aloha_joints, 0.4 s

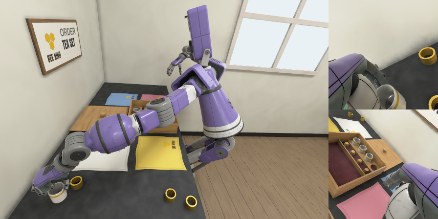R joints 40 87 12 127 114 -76 -17, 365 -260 283, 0 0 -100, 53 85 0, 96, tips 15 -12 123, 21 106 124, 4 106 125, -13 107 122. L joints -23 90 29 41 114 -40 -12, 336 803 103, 0 0 -100, -72 -69 0, 43, tips 15 -16 124, 24 -74 125, 6 -75 125, -10 -42 56. Torso joints 409. Base. Camera -116 945 648, 36 -79 -49, -88 -46 10
[-0.403, 1.571, 0.508, 0.708, 1.998, -0.690, -0.207, 0.45, 0.015, -0.016, 0.124, 0.024, -0.074, 0.125, 0.006, -0.075, 0.125, -0.010, -0.042, 0.056, 0.706, 1.513, 0.214, 2.220, 1.995, -1.331, -0.304, 1.00, 0.015, -0.012, 0.123, 0.021, 0.106, 0.124, 0.004, 0.106, 0.125, -0.013, 0.107, 0.122, 0.409, 0.000, 0.000, 0.000]

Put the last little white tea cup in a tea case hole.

[-0.362, 1.351, 1.017, 1.014, 1.437, -0.983, -0.119, 0.29, 0.015, -0.034, 0.121, 0.023, -0.066, 0.124, 0.006, -0.065, 0.123, -0.010, -0.042, 0.057, 0.703, 1.504, 0.217, 2.222, 1.987, -1.337, -0.302, 1.00, 0.015, -0.012, 0.123, 0.021, 0.106, 0.124, 0.004, 0.106, 0.125, -0.013, 0.107, 0.122, 0.410, 0.000, 0.000, 0.000]
